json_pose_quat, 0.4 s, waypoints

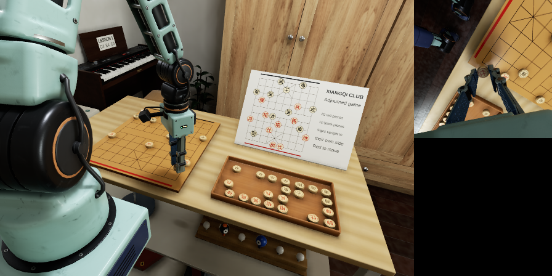R 375 -29 853, 0 -1 -100, 67 74 -1, 28. Base. Camera -115 -260 1306, 80 23 -55, 32 -95 6
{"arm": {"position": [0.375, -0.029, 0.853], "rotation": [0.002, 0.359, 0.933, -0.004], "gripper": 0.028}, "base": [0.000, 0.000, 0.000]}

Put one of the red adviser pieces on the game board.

{"arm": {"position": [0.372, 0.069, 0.842], "rotation": [0.002, 0.632, 0.775, -0.002], "gripper": 0.000}}
